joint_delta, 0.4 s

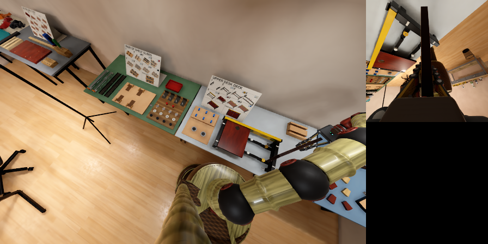R joints 38 58 13 51 -2 102 10, 508 -377 288, -56 39 -73, -69 -71 15, 15. Torso joints 425. Base. Camera 35 210 1054, 36 18 -92, 44 -90 -1

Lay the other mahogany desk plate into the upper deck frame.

R568473533566643514726485 B500500500
